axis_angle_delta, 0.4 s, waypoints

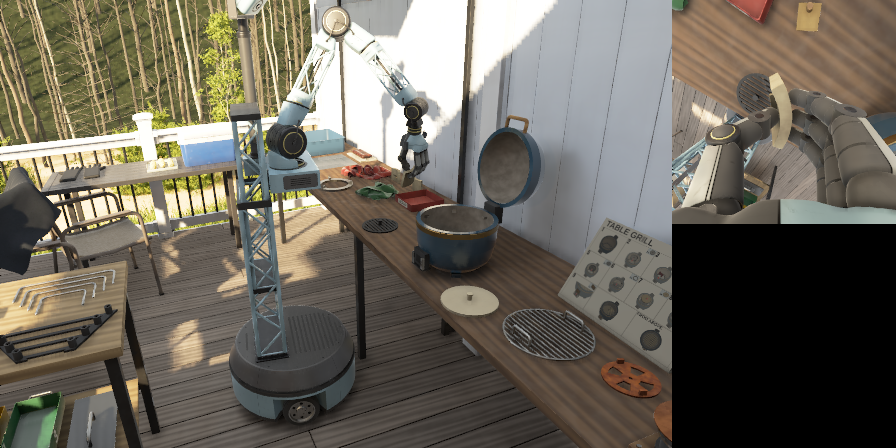R 590 -48 282, 1 18 -98, 59 -80 -14, 11, tips 0 -18 176, 30 14 177, 0 17 178, -30 13 177. Base. Camera -114 -1984 894, 17 91 -38, 98 -20 -5

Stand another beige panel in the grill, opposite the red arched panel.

position: 4.6 -11.0 1.8; rotation: -0.08 -0.38 0.92 22.8; gripper: 0.0; thumb: 0.0 0.7 -0.3; index: 0.0 -0.3 -0.1; middle: 0.0 -0.7 -0.2; ring: 0.0 -0.3 -0.1
base: 0.0 0.0 0.0
